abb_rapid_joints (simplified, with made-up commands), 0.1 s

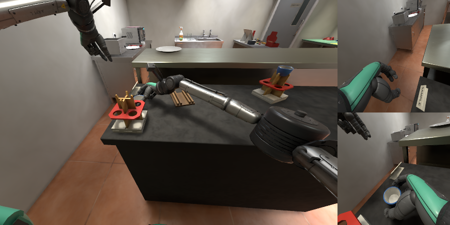R joints 84 4 -79 61 86 -37 48, 580 226 1027, -25 70 -67, 94 34 0, 67, tips 15 6 124, 23 88 125, 6 88 125, -10 40 66, -21 39 60. L joints 129 47 -111 68 -100 75 -102, 659 376 1196, 23 -21 -95, -61 -79 2, 26, tips 15 -26 124, 24 -67 126, 6 -68 125, -10 -40 66, -22 -39 59. Torso joints 268. Base. Head 8 34. Camera 131 12 1333, 76 12 -64, 14 -99 -1
T_ROB_R: MoveAbsJ [84.2,3.7,-78.9,61.3,86.4,-36.6,47.9], v10, fine, tool0;
T_ROB_R: g_MoveTo 67.0;
T_ROB_R: Set_thumb [15.2,6.0,124.3];
T_ROB_R: Set_index [23.4,88.2,125.3];
T_ROB_R: Set_middle [5.8,87.9,125.1];
T_ROB_R: Set_ring [-10.0,39.7,65.9];
T_ROB_R: Set_little [-21.2,38.9,59.7];
T_ROB_L: MoveAbsJ [129.0,47.2,-110.9,67.8,-100.3,75.5,-102.0], v10, fine, tool0;
T_ROB_L: g_MoveTo 26.1;
T_ROB_L: Set_thumb [14.8,-26.3,124.2];
T_ROB_L: Set_index [24.0,-67.4,125.6];
T_ROB_L: Set_middle [6.1,-67.6,125.2];
T_ROB_L: Set_ring [-9.8,-40.1,65.8];
T_ROB_L: Set_little [-21.6,-39.5,59.1];
Set_torso [268.4];
Set_base [0.0,0.0,0.0];
Set_head [8.0,34.0];

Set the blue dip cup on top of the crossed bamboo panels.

T_ROB_R: MoveAbsJ [84.3,3.5,-78.9,61.2,86.4,-36.6,48.0], v10, fine, tool0;
T_ROB_R: g_MoveTo 60.8;
T_ROB_R: Set_thumb [15.2,11.0,124.3];
T_ROB_R: Set_index [23.4,83.2,125.3];
T_ROB_R: Set_middle [5.8,82.9,125.1];
T_ROB_R: Set_ring [-10.1,39.7,65.8];
T_ROB_R: Set_little [-21.1,38.6,59.9];
T_ROB_L: g_MoveTo 26.0;
T_ROB_L: Set_thumb [14.9,-25.9,124.2];
T_ROB_L: Set_ring [-9.8,-40.0,65.8];
T_ROB_L: Set_little [-21.3,-39.5,58.5];
Set_base [0.0,-0.1,0.0];
